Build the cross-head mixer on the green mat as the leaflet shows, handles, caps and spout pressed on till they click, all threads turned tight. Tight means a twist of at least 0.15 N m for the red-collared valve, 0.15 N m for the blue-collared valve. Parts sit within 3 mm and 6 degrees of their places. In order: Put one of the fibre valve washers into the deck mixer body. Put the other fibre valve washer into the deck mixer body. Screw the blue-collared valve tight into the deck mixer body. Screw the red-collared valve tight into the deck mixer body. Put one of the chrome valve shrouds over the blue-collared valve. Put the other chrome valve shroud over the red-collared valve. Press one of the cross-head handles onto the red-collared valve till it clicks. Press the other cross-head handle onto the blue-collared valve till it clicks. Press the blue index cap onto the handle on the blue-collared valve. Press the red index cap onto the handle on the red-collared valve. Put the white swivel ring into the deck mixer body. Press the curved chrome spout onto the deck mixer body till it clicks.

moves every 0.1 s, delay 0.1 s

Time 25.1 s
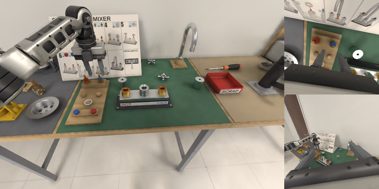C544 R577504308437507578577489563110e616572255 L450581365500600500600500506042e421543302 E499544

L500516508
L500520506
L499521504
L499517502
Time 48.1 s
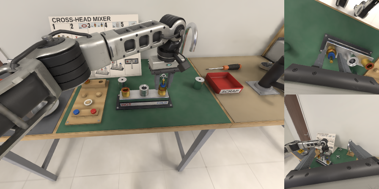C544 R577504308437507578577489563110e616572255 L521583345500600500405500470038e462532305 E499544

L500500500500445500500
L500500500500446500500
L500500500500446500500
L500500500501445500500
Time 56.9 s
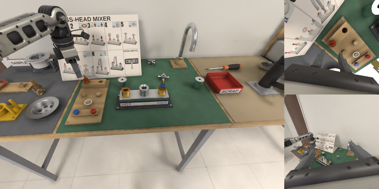C544 R577504308437507578577489563110e616571255 L430580366500600500556500417042e408532297 E499544

hold
L504504503
L507509506
L508514506
L507516505
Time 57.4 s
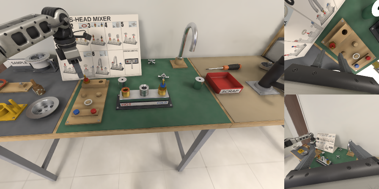C544 R577504308437507578577489563110e616571255 L431582367500600500556500417042e410533298 E499544

L505519503
L503521502
L501517501
L500511500
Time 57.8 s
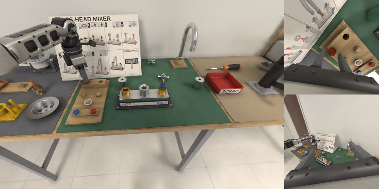C544 R577504308437507578577489563110e616571255 L434590368500600499556500417042e413536300 E499544

L500505500501500500500
hold
hold
L500500500500500500477
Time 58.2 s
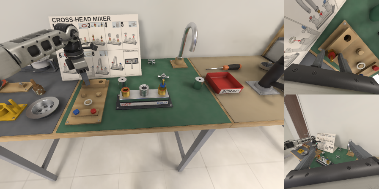C544 R577504308437507578577489563110e616571255 L434593368500600500556500417042e412538299 E499544

hold
hold
hold
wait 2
L500495500500500500490
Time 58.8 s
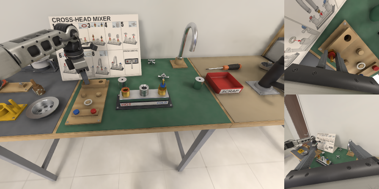C544 R577504308437507578577489563110e616571255 L434593368500600500556500417025e412538299 E499544

L500490500
L500484500
L502480499500499500500
L509480495500494500500
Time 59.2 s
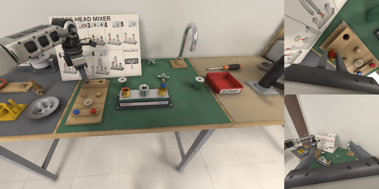C544 R577504308437507578577489563110e616571255 L434588368500600500556500417025e412536299 E499544

L518482490500488500500
L525486484500484500500
L529491481499482500500
L530494480499482500500
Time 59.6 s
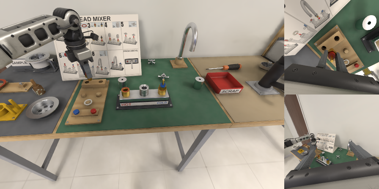C544 R577504308437507578577489563110e616571255 L442581363500600501571501429025e410533299 E499544

L532494480500482500500
L531494479500482500500
L531494479500482499500
L531494479500482499500
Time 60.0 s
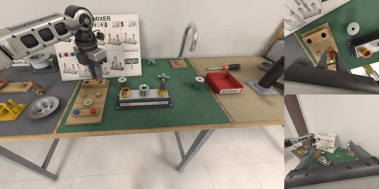C544 R577504308437507578577489563110e616571255 L458578353500600501589501454025e411533299 E499544

L531494479499482500500
L530492479499482500500
L530492479500482500500
L530492480500482500500
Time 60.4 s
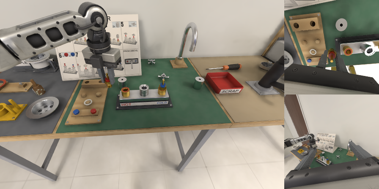C544 R577504308437507578577489563110e616571255 L471575343500600500598500480025e414532301 E499544

L531492481500483500500
L527496487500484500500
L522500494500486500500
L512501498499492499500
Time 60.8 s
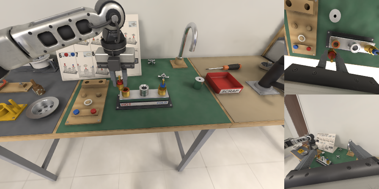C544 R577504308437507578577489563110e616571255 L482573338499600500600501502025e419531303 E499544

hold
L500500500500500500500
hold
L500500501
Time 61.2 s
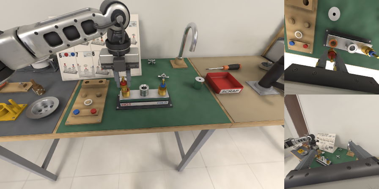C544 R577504308437507578577489563110e616571255 L484573337500600500600500506025e422531303 E499544

L499501507
L499502512
L499505512
L499508510501500500500
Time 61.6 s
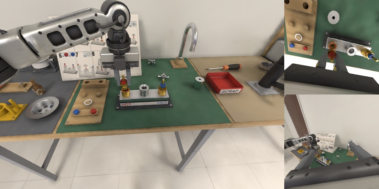C544 R577504308437507578577489563110e616571255 L484574341500600500600500506025e423532304 E499544

L500509506
L500507502
L500505500
L500504499
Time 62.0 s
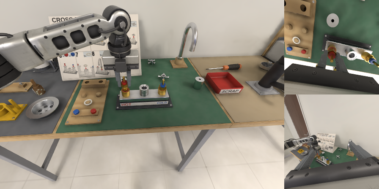C544 R577504308437507578577489563110e616571255 L484578343500600500600500506025e424533304 E499544

L500503499
L500501500
hold
hold
L500503500
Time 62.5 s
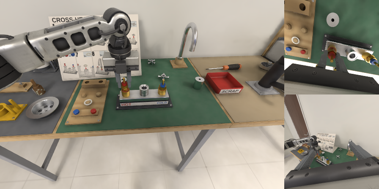C544 R577504308437507578577489563110e616571255 L484578343500600500600500506025e424534304 E499544

L500507500
L499508500
L500505500
hold
